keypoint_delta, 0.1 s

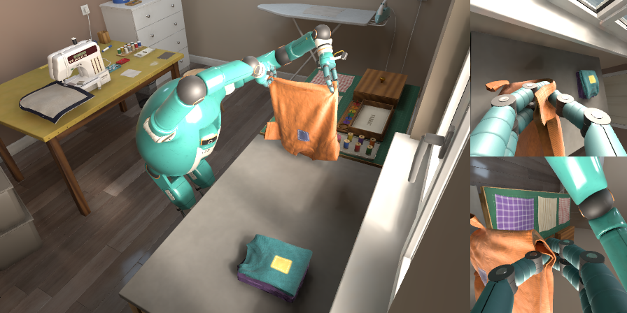R 126 667 1373, 42 57 71, 26 -82 51, 0, tips 0 -5 145, 12 4 148, -12 3 147. L 358 663 1240, 12 72 -69, -54 -53 -65, 0, tips 0 7 146, 12 -5 148, -12 -3 147. Base. Camera 1066, -3 62 78, 100 5 0

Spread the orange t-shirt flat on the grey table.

R490516483497503498497504498t500523487i500479489m500482490 L486515477506508507506507509t500476486i500521489m500519490
